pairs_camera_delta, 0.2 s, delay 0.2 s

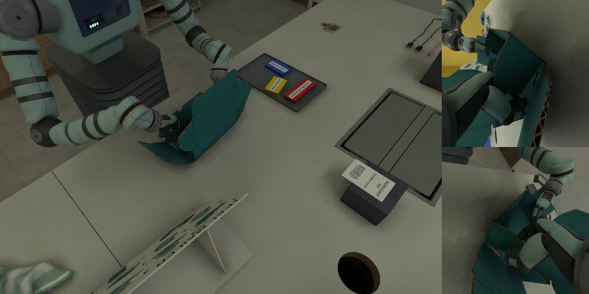R -153 -31 889, 14 68 72, 65 -61 45, 0, tips 16 31 90, 16 42 91, 5 38 52. L 6 -118 974, 45 79 42, 66 -61 44, 0, tips 16 -30 91, 16 -42 92, 6 -38 50. Base. Camera 1470, -3 -61 -79

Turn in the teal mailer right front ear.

R: position x=+10 y=+17 z=+9 rotation rx=-1.0 ry=+1.1 rz=-0.3 thumb thumb_x=+1 thumb_y=+16 thumb_z=-9 index index_x=+3 index_y=-14 index_z=-11 middle middle_x=+0 middle_y=+0 middle_z=+1 | L: position x=+1 y=+4 z=+3 rotation rx=+0.3 ry=-0.6 rz=+0.5 thumb thumb_x=+4 thumb_y=-17 thumb_z=-11 index index_x=+3 index_y=+13 index_z=-11 middle middle_x=-1 middle_y=+1 middle_z=+3 | base forward=+0 left=+0 turn_left=+0.0
